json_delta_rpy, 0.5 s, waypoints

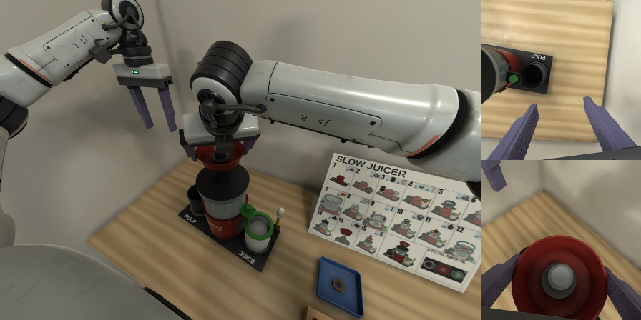R 437 247 326, 44 37 -82, 64 -77 0, 123. L 445 467 354, 0 0 -100, -23 97 0, 72. Base. Camera 147 39 585, 70 35 -62, 45 -89 0

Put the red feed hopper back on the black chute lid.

{"right": {"position": {"x": -0.6, "y": -0.2, "z": -7.9}, "grip": 1.00}, "left": {"position": {"x": -0.1, "y": 0.0, "z": 0.0}}, "base": {"forward": -0.1, "left": 0.0, "turn_left": 0.0}}
